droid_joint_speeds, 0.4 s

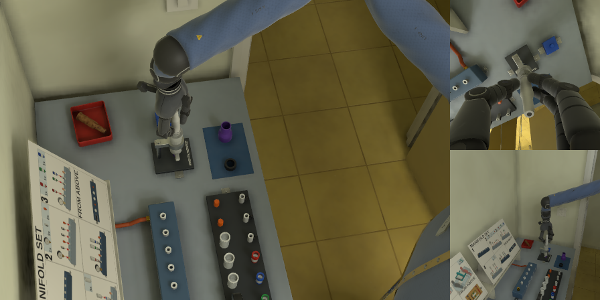R joints 113 18 -123 86 -69 23 -120, 857 -97 984, -3 -5 -100, 9 -99 5, 16, tips 0 -21 176, 15 13 177, -15 21 178. Torso joints 688. Base. Camera 364 720 2558, 19 -45 -87, -88 -47 5

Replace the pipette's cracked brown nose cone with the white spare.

[0.13, 0.01, 0.05, 0.01, -0.11, 0.11, -0.03, 0.70, 0.000, -0.028, 0.002, 0.000, 0.042, 0.003, 0.000, 0.028, 0.000, 0.001, 0.000, 0.000, 0.000]
